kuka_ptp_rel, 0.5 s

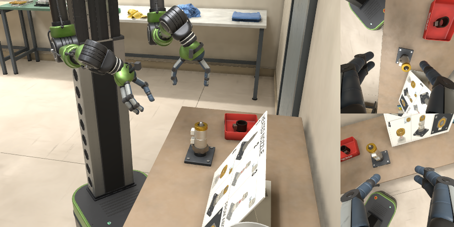R joints 2 2 105 54 -100 54, 549 -102 245, 51 34 -79, 55 -84 -1, 74, tips 0 -46 145, 12 45 147, -12 45 147. L joints -22 9 109 -37 -101 -122, 512 115 264, -1 -3 -100, 65 76 -3, 99, tips 0 59 146, 12 -58 147, -12 -57 146. Torso joints 836. Base. Camera 1539 -621 765, -76 47 -45, 54 84 -1

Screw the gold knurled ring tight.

END
